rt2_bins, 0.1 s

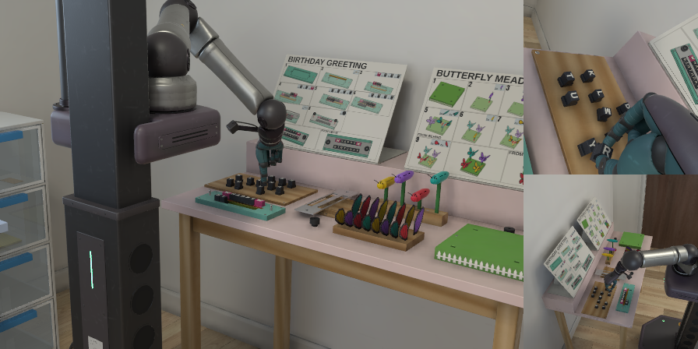R 498 50 62, 6 1 -100, 76 65 5, 3, tips 15 33 124, 16 57 125, 7 45 63, -10 43 56, -22 42 51. Base. Camera -1005 -1055 589, 77 57 -27, 60 -80 2

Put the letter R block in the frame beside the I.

0 118 130 128 130 126 114 255 128 128 128 128 128 128 128 128 128 128 128 128 128 128 128 128 128 128
